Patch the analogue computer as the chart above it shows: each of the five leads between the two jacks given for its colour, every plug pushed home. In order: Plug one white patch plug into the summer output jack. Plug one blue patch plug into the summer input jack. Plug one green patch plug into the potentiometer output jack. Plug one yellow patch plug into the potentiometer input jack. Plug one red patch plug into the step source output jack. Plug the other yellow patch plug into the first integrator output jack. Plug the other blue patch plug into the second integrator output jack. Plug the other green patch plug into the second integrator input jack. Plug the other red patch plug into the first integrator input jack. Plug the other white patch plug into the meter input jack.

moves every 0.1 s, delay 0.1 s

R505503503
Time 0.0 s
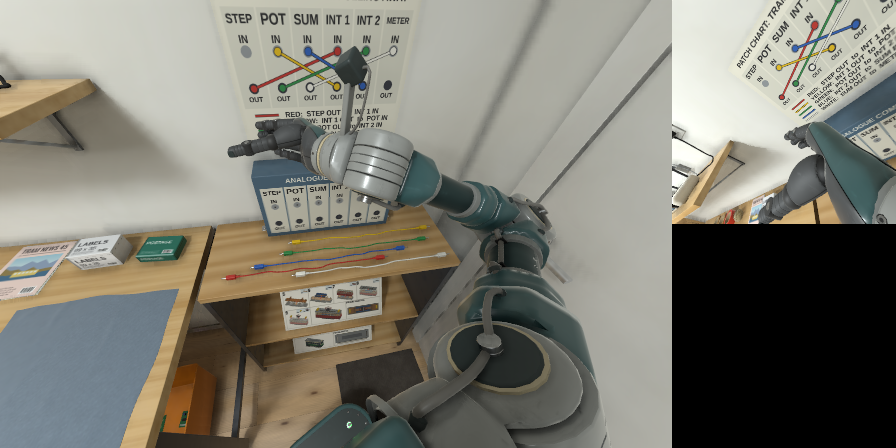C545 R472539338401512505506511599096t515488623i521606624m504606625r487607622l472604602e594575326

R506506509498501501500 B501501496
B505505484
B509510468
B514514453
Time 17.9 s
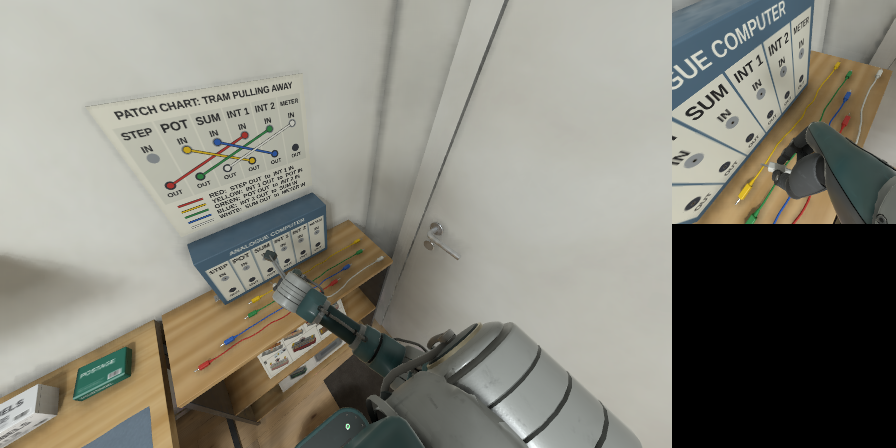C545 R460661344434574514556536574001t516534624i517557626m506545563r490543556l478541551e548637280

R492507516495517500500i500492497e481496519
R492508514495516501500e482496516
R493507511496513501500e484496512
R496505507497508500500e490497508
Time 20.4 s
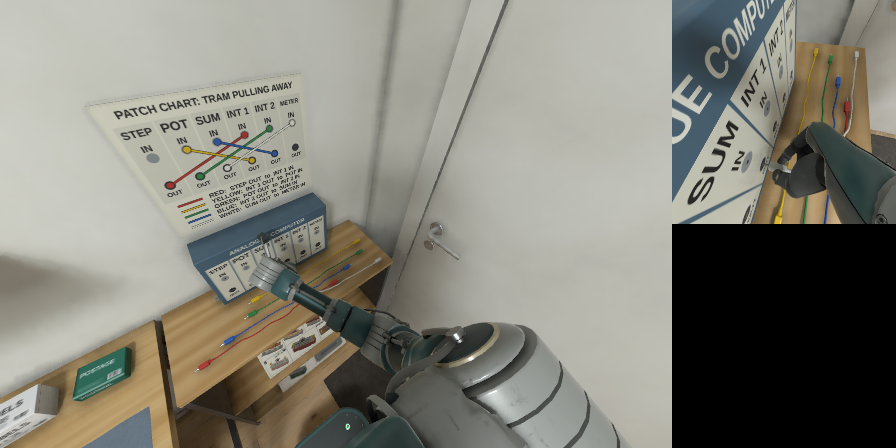C545 R453665355440576525575542551001t515535624i516557626m506545563r490543556l478541551e536633293

R499502502500500501500t505531485i507469483m500500501r500499501
R499501503501501501500t506536481i508464479
R497501504501504501500t506536481i508464478m500499500
R495501505500507500500m500500499r499501499
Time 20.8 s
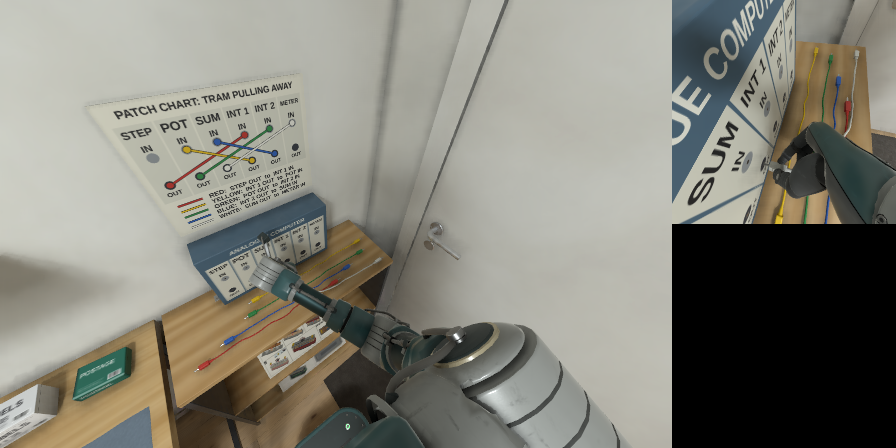C545 R453665355440576526575542551000t515536624i516557625m506545564r490543557l478541551e536633293

R493501506499511499500
R493501506499513499500
R493501506500511499500e480497499
R492501508500508499500
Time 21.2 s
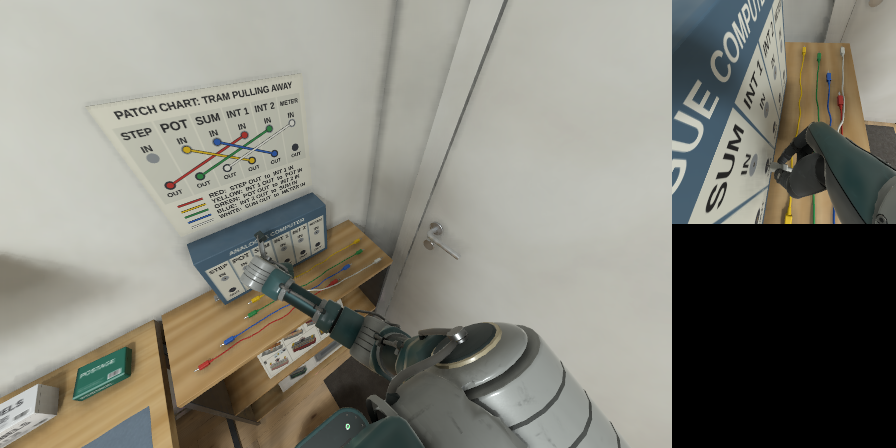C545 R452664357445577534582542539000t513537623i516557625m506545563r489543556l478542551e529633293

R492501510
R492501511t511533482
R493502510
Rt509533483
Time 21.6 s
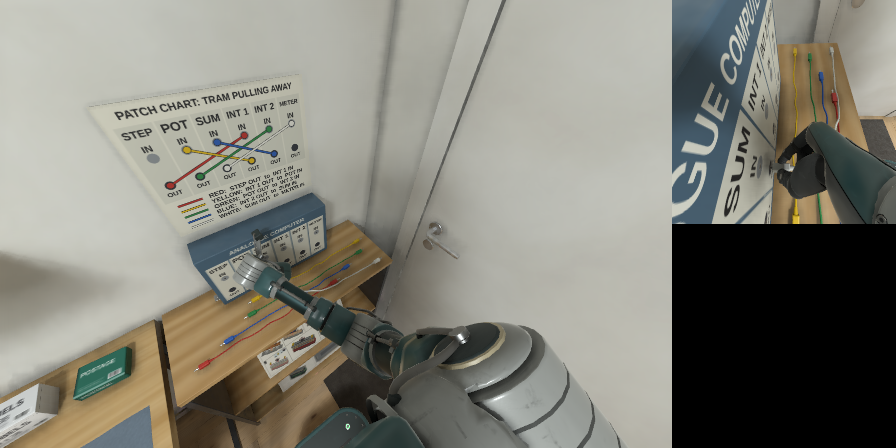C545 R450664359449577537585541533000t510539622i516558626m506545563r489543556l478542551e524631295

R495502506501500501500
hold
hold
hold
R499503503t506517493i504479491
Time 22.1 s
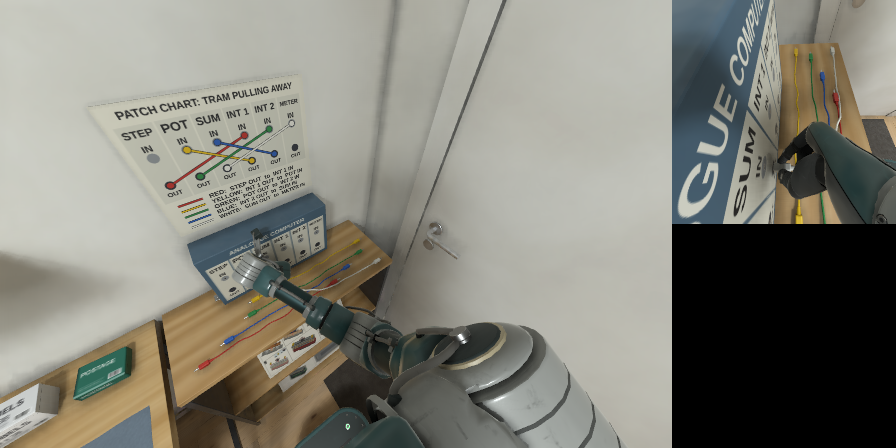C545 R450664359449577538585541532000t508539622i516558626m506545563r489543556l478542551e524631295

R502503501t501500500i500499500
R502503501t500499500i500501500
R501501501500499500500t500499500i500502500
R505494502500495500500t500499500i500502500
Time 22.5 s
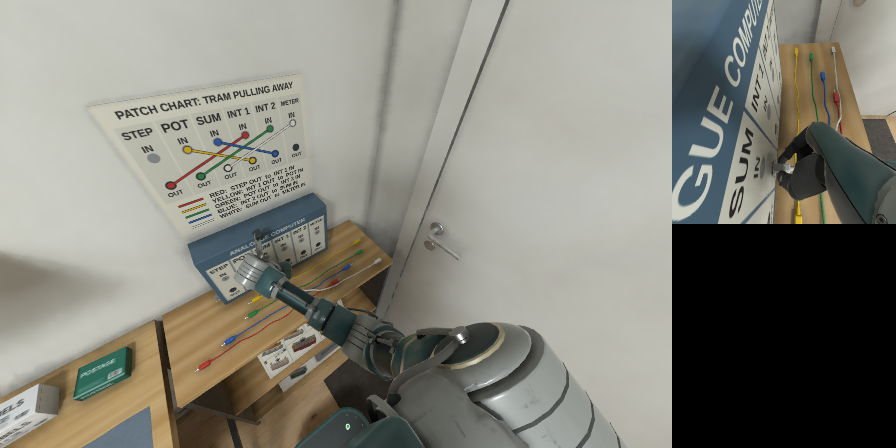C545 R451664358448577538585541533001t508536623i516560626m506545563r489543556l478542551e526632293

R509486502500491501500t500498500i499502500
R513482500500487501500t503495500i499504499m500499504r500498503l501498502
R512483495501484500500t505495501i500503499r500499503l501497503
R508490488503483499500m500499508r500498506l501499505
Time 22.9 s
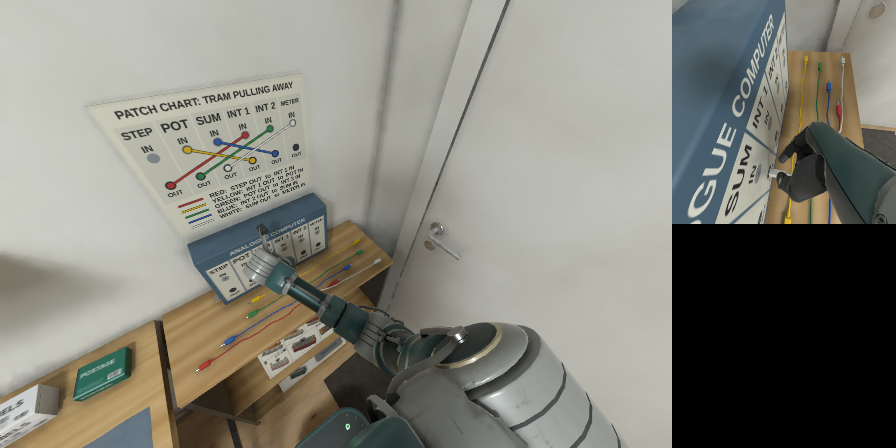C545 R455657357443576530579541546005t510533623i515563625m507544565r490542558l478540552e532632294

R503498481504482499500t504498501m500500505l500500504e525503495
R499502480504482499500t502499501m500501504l501499503e523502496
R497503482504482499500m500500502r500500502l501499502e520501496
R495503484505482499500m500500502r500500502e517500497
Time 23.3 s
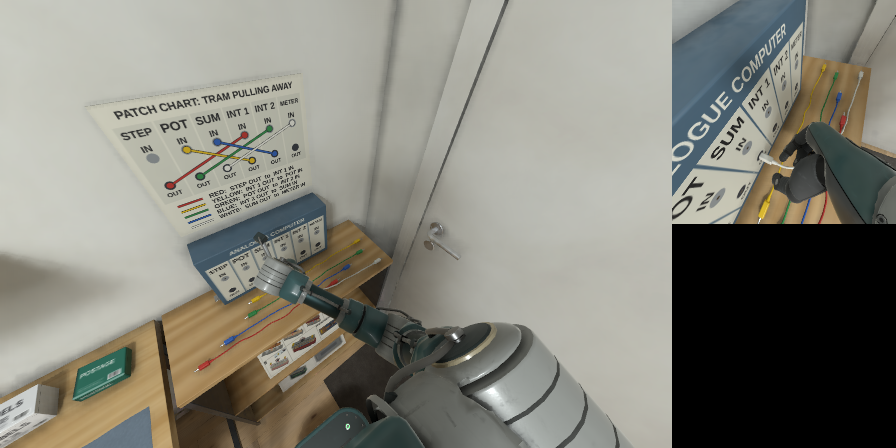C545 R456655349437576519564536568009t514530624i516564625m507544571r490541563l479539557e544633294

R495503486505482500500m500500502r500500502l500500501e516499499
R494503487505482500500t501500500r500500502l500500501e514498500
R493504486505482499500m500500502e511498500
R492503486505483499500l500501501e509498501
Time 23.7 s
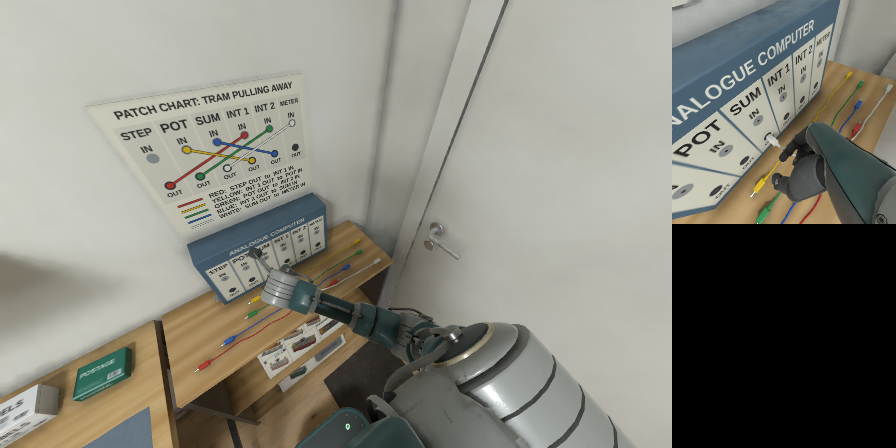C545 R452656340435576506541528587009t515530624i516564625m507544574r490541565l478538559e553631295

R492503486504483499500e509497503
R492503486504482499500
R493503487505482499500
R492503486505482500500
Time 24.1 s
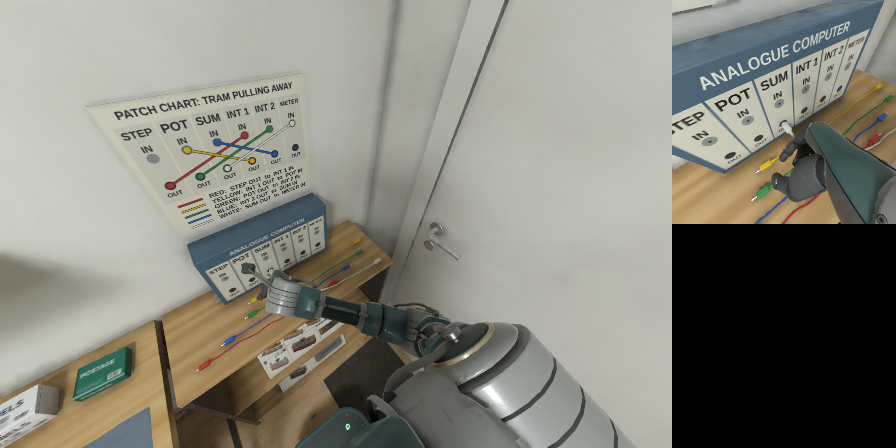C545 R449656334436577496520521596009t515530624i516564625m507544574r490541566l478539559e557629297

R492503486505482499500
R492503486505482499500
R492503486505482499500
R492503486504482499500e501495509
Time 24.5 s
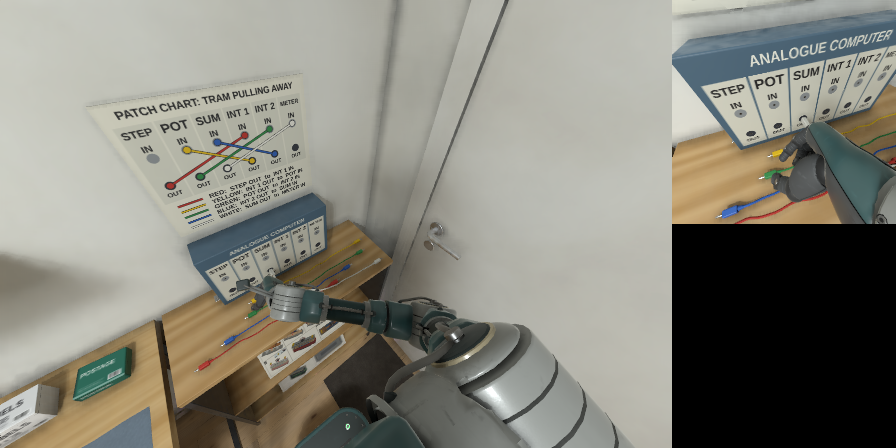C545 R446657326440579486494513599009t515530624i516564625m507544574r490541566l478539559e560627300

R492503486504482499500e500494510
R492503487505482499500e499495509
R493504488505482499500e497495509
R493504489504482499500e496494510
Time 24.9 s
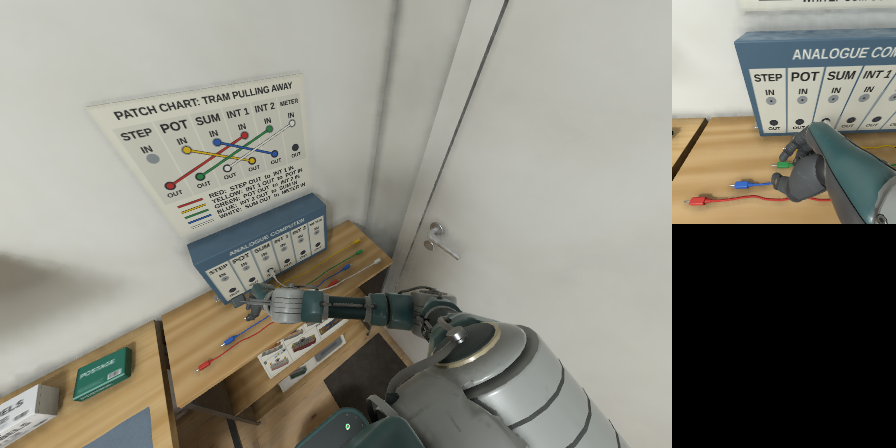C545 R442658318448582476464505593009t515530624i516564625m507544574r490541566l478539559e561623307

R493505490504483499500e494495509
R490509487504486500500e490500504
R487513484503489500500e486506497
R486520485e483512490
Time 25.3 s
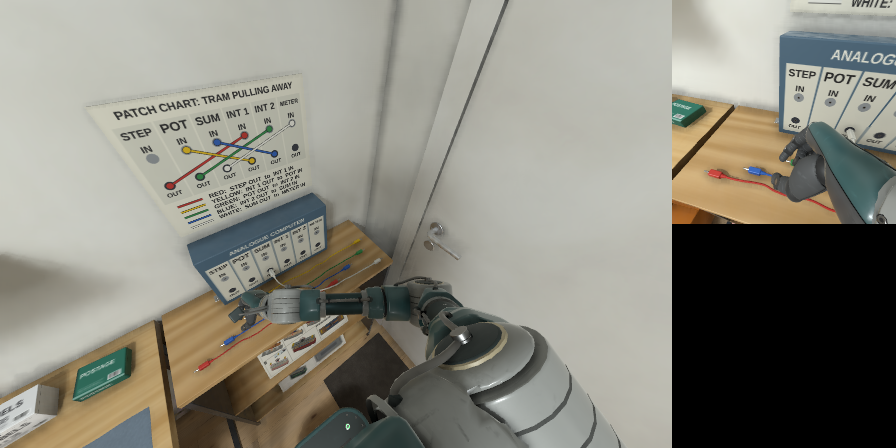C545 R438660312454584471447500585009t515530624i516564625m507544574r490541566l478539559e560620310

R487523489500498500500
R491518494
hold
R500504501
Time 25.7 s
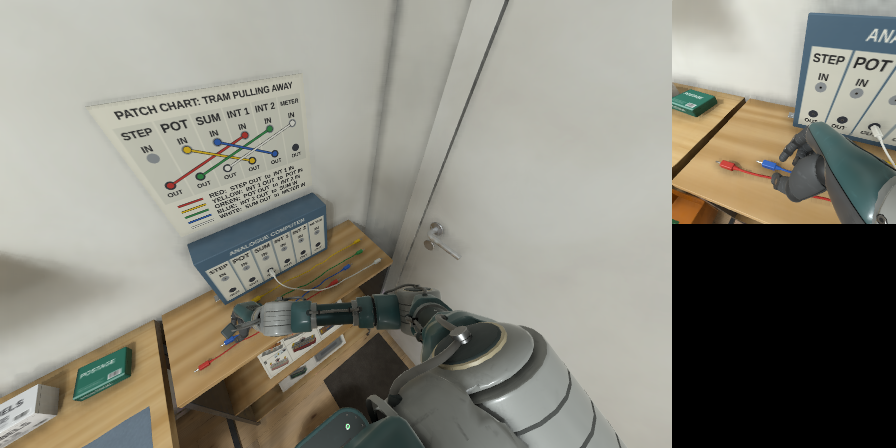C545 R434667308455584470444500583009t515530624i516564625m507544574r490541566l478539559e555624308

hold
hold
hold
R491509502500499500500
R482517503500498500500
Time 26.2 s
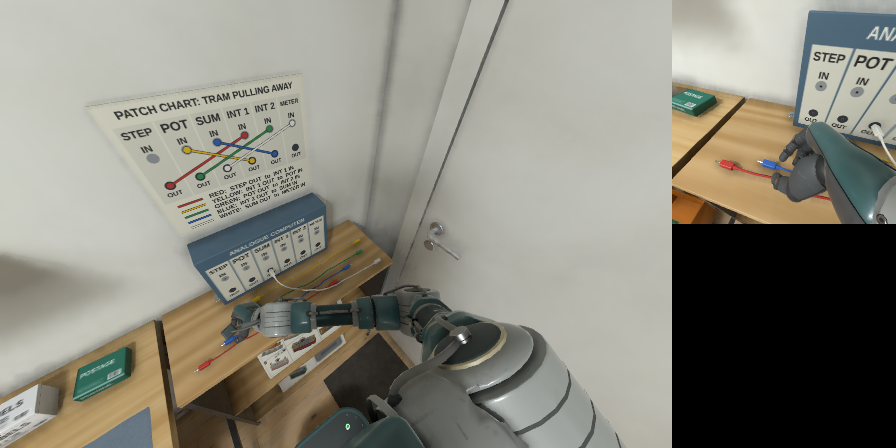C545 R433668308455584470444500583009t515530624i516564625m507544574r490541566l478539559e553624307

R482520503500498500500
R489519503
R496516502
R499513501
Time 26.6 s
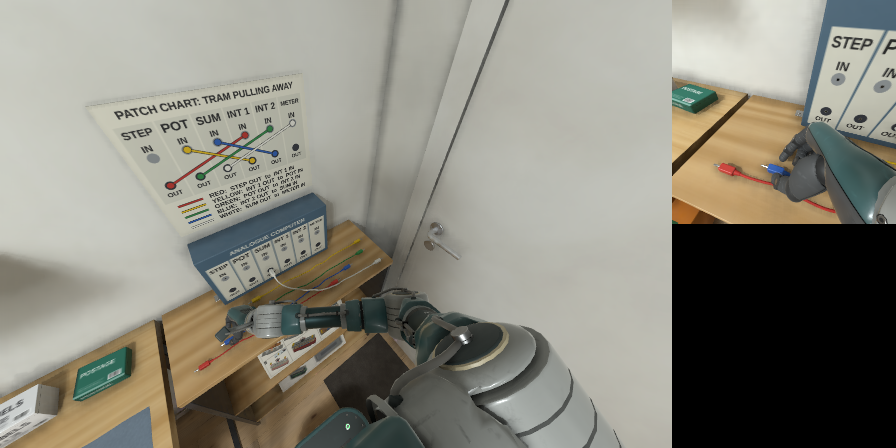C545 R427675309456584469442500581009t515530624i516564625m507544574r490541566l478539559e547626306

R500508502
hold
hold
Rt499500500
Rt499502500i500499500
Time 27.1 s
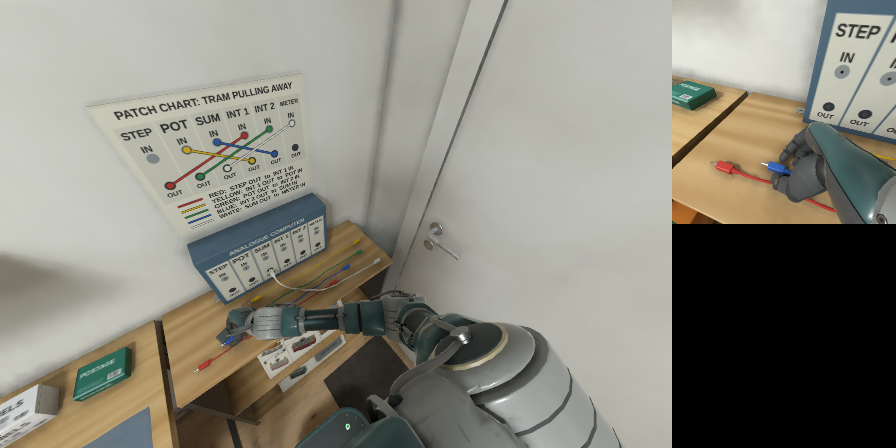C545 R427677309455584469442500581009t516530624i516564625m507544574r490541566l478539559e546626306

R500503501t499505500i500497500
Ri500497500
Rt499506500i500496500
R500503502t499506499i500496500
Rt500505500
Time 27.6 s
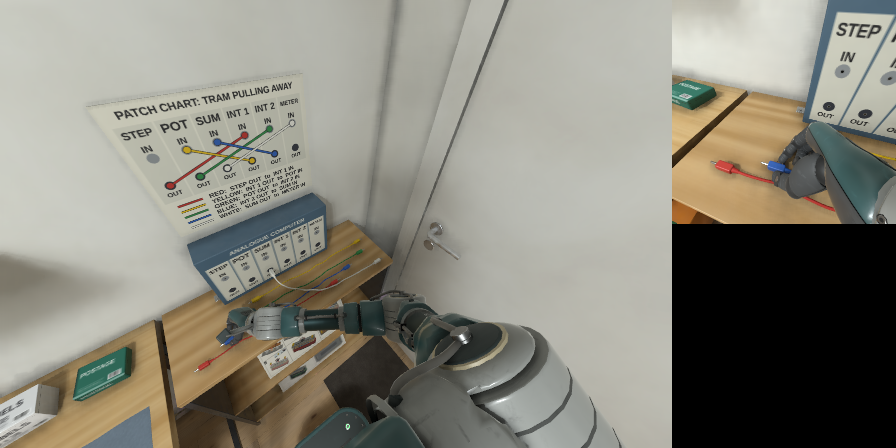C545 R427677309456584469442500581002t515534625i516560625m507544574r490541566l478539559e546626305

Rt500501500i500499500
Rt500507498i501494498m500500499l501500499
Rt501514495i502487495m500500497r500500497l501500497
Rt501519493i503483493
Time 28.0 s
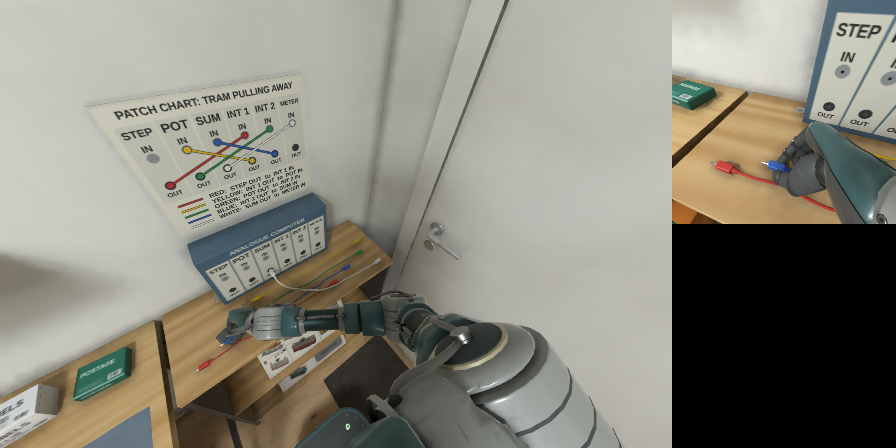C545 R427677309456584469442500581001t515536625i516559625m507544574r490541565l479539559e547626305

Rt501512496i502489496m500500497r500500497l501500497
Rt500507498i501494498m500500497r500500497l501501498
Rm500500497l501501498
Ri501493498m500500497r500500497l500500498
Rm500500497l500500498
Rm500500497r500501497l500500498
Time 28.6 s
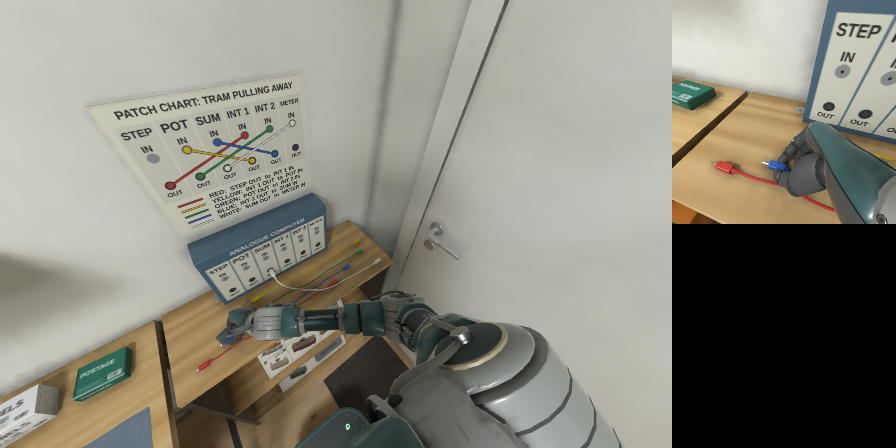C545 R427677309455584469442499581000t515537624i516559625m507544568r490541560l479540554e547627305

R500500501
R500488502m500500497r500501498l500501498
R501475503499500500500
R506472507498504500500e504497504
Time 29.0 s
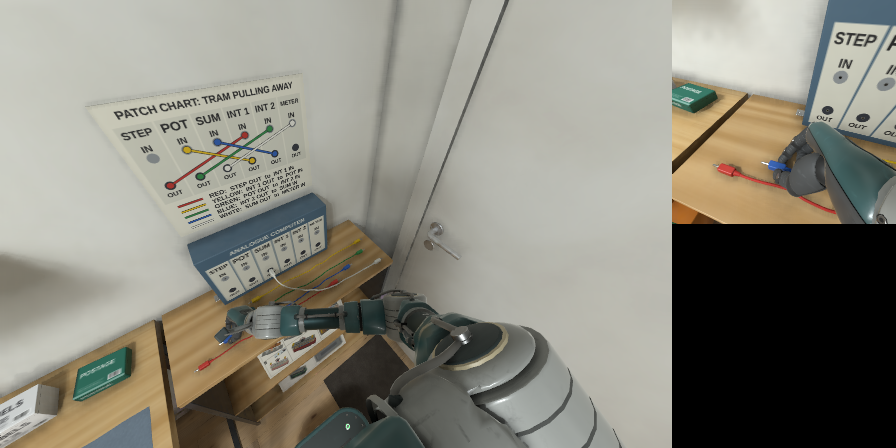C545 R427673309455584469442499582000t515537624i516559625m507544565r490542557l478541552e547626306

R511477512496509500500t501507498m500501499r500501499l500501500e507500499
R514483515495514501500e508504492
R516488517494516501500
R517490518493517501500t501508497i501491497
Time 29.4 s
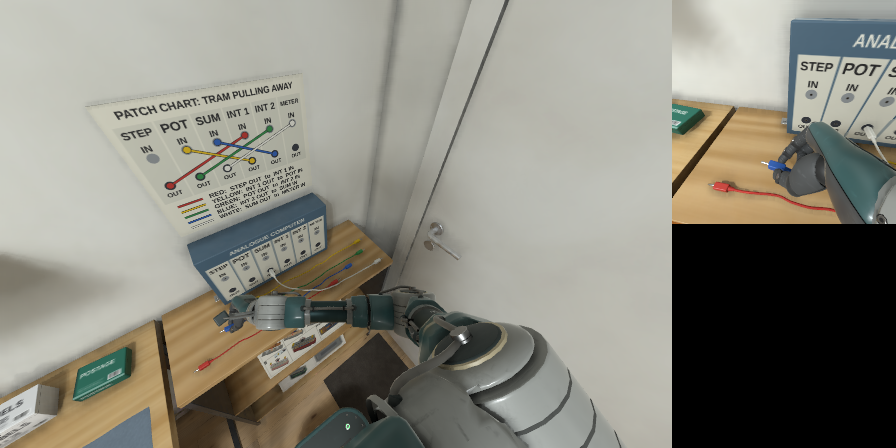C545 R432663314450582471456504590001t515536624i516559625m507545563r490542556l478542551e551625307

R518491519493517501500t501507498i501492498
R518491519494518501500
R518491519494518501500
R517491519493517501500t501509497i502491497
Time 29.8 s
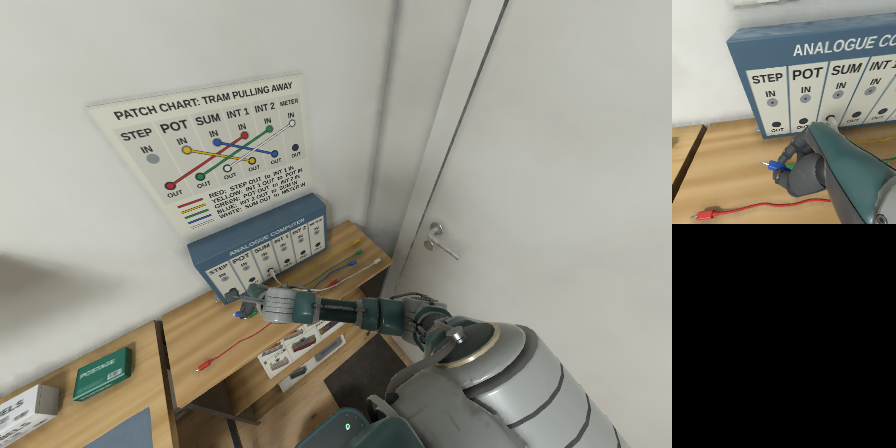C545 R440657322440577479484514598001t515536624i516559625m507545563r490542556l478542551e557627302

R517491519493517501500t501507497i501493497m500500499
R517491518494517501500e500505492
R517491518494518501500t501508497i501492497e499504493
R517491519494518501500t501507498i501493498
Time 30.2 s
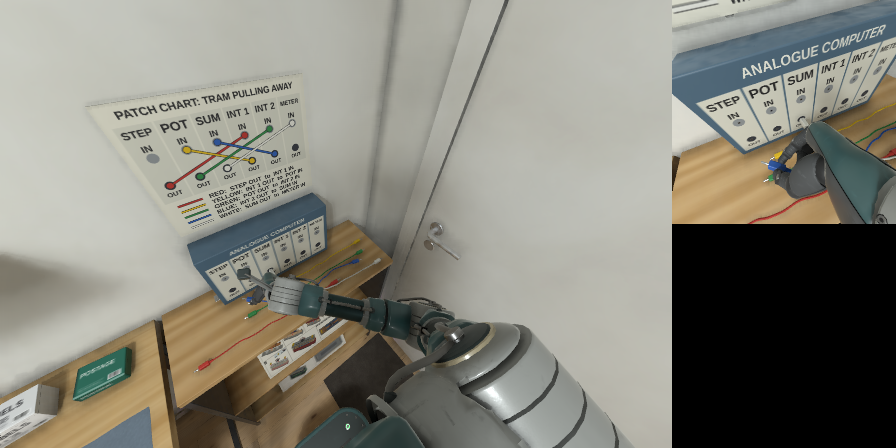C545 R447652330434574488509524597001t515536624i516558625m507545562r490542556l478542551e559628300

R517491518493517501500t501508498
R517491518493517500500t501507498
R517491519494517500500
R516492518494517501500t500508498i501492498
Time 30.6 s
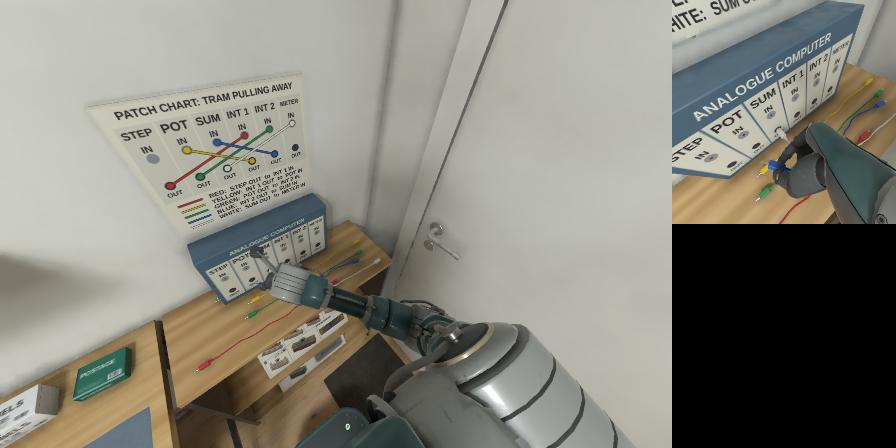C545 R454648337431573497531533589001t516536624i516559625m507545562r490542556l478542551e558629298

R514493518493517501500t500507498i501493498
R509495517493518501500e483505498
R504498517494518501500t501507498
R499503516494517500500
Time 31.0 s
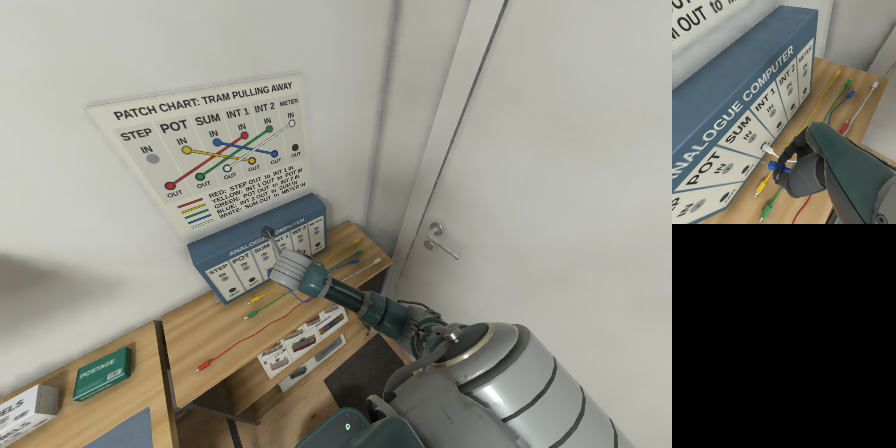C545 R459644345430571508552542574001t515536624i516559625m507545562r490542556l478542551e555630297

R494506515494517500500
R492507514494516501500
R493508511495513501500
R496506507497508500500
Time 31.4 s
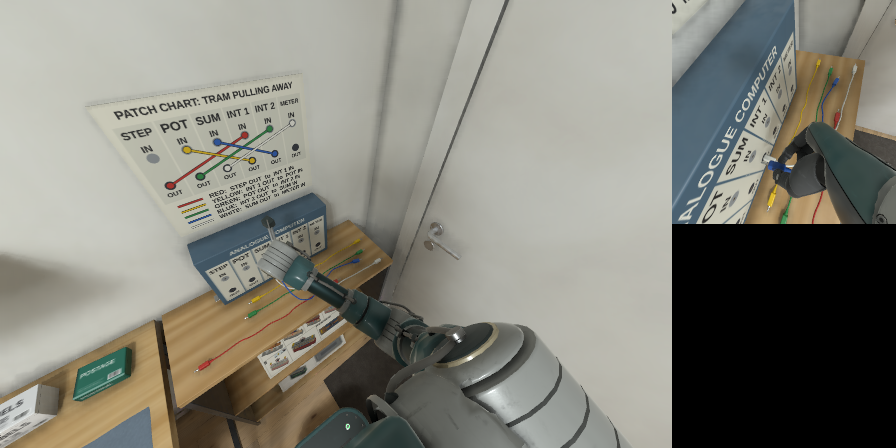C545 R457646351433572518567549555001t515536624i516559625m507545562r490542556l478542551e544631297

R498503504
R500502503500501500500
R500502502
hold
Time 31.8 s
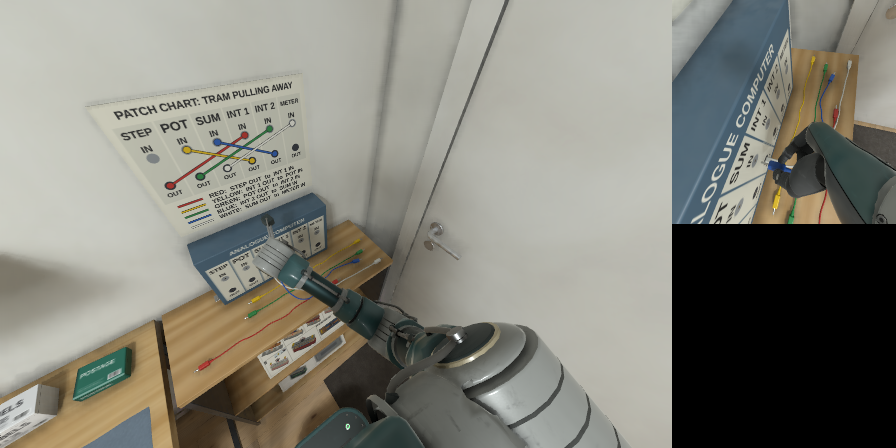C545 R456647352434572521570550551001t515536624i516559625m507545562r490542556l478542551e540632296

hold
R498502504497501498500
R495502506495502497500
R494501506497502498500
R497502506499501499500
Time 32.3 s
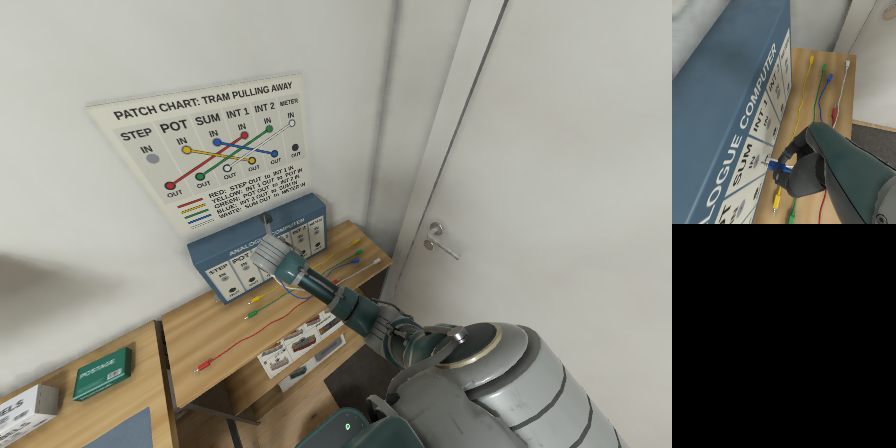C545 R455647353435574519572550548001t515536624i516559625m507545562r490542556l478542551e537631298

R497502506
R497502506
R498501505
R499501504e498499501
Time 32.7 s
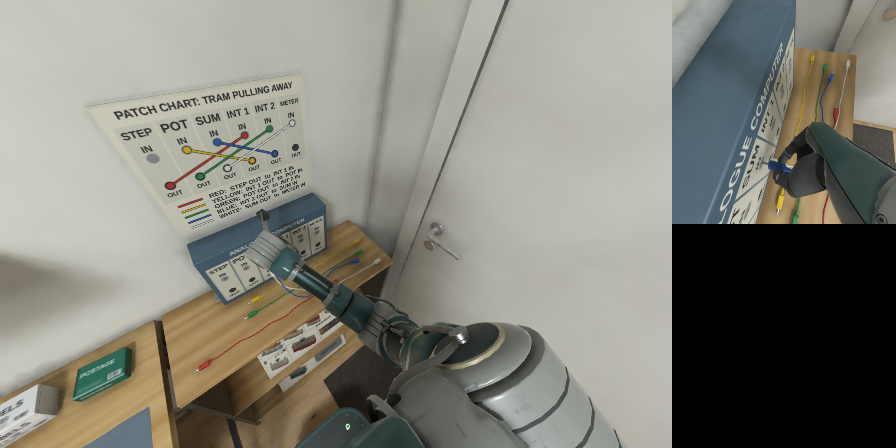C545 R454647355436575519573550547001t515536624i516559625m507545562r490542556l478542551e534630299

R499502503t502509498i502491497
Rt502510497i502489496
Rt502512496i502487495
Rt502514495i502485494
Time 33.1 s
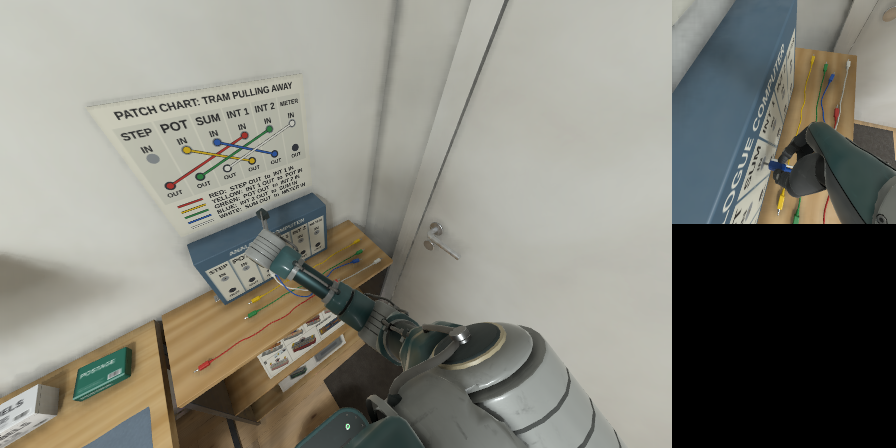C545 R453647355436575519573550547000t515536624i516558625m507545562r490542556l478542551e535630300

Rt503520493i503480492m499500501
Rt505531485i506470484
R499503502501501501500t506535482i508466481
R497503504501504501500t506535481i508465480e495501498
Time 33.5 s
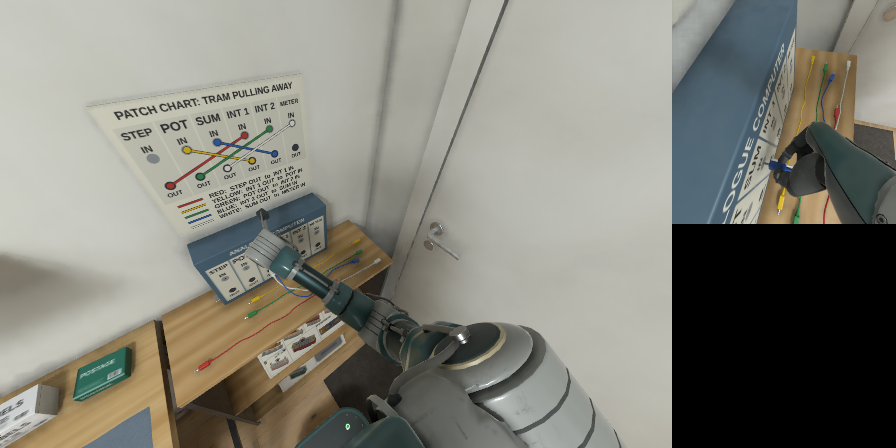C545 R453647355436575519573550547000t515538624i516558625m506545563r490542556l478542551e535630300

R495502505501506500500e491498503
R494501506500510498500e486495506
R493501506499513498500e480495504
R492500508499512498500
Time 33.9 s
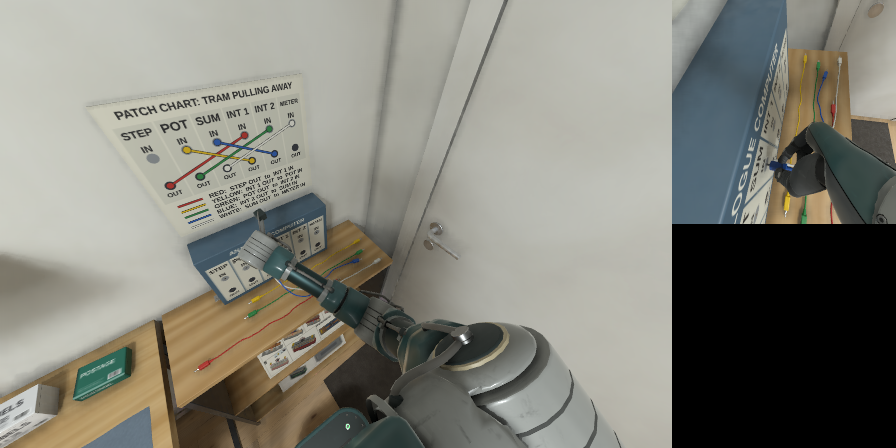C545 R452647356440575527578549538000t513539623i516559625m506545563r490542556l478542551e532629302

R492501509500509499500
R492501510500505500500t510532483m500500499
R493502510
Rt513531484
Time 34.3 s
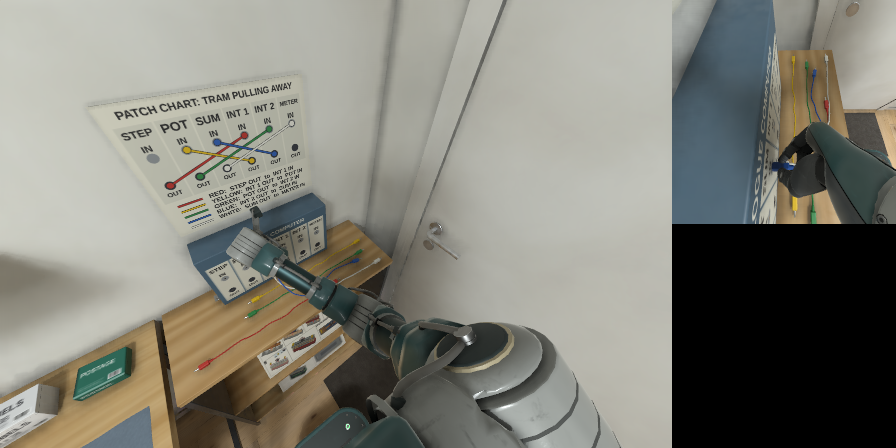C545 R450646358445577532583548528000t510540622i516559625m506545562r490542556l478542551e525627304

Rt510532483
hold
hold
R498502503t506517493i504480492
